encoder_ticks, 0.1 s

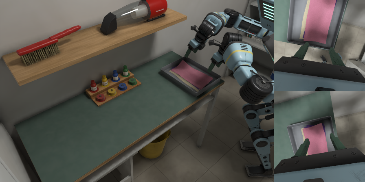R joints 143 23 -89 84 -99 102 -78, 638 -155 134, 25 -25 -94, -69 -72 0, 70. L joints 139 18 -80 101 -88 89 -140, 516 -13 136, 18 -19 -96, -70 -71 1, 70. Torso joints 197. Base. Camera 823 1059 881, 10 -74 -67, -99 -12 -1
3671,2313,1031,2999,923,3210,1156,70,3634,2248,1137,3196,1051,3057,454,70,197,0,0,2048

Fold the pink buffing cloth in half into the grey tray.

3673,2318,1033,3012,925,3211,1161,70,3636,2251,1138,3199,1054,3061,457,70,197,0,0,2048
